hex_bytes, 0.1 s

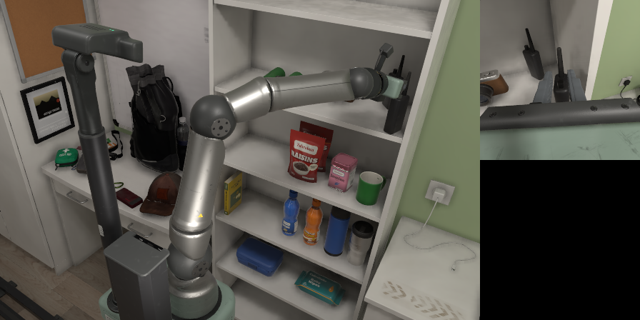R 445 407 1054, 71 24 66, 68 0 -73, 23. Base. Camera 1162, 1 54 84, 100 -3 0

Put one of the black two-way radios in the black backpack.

80C802835800800800CA7800800800
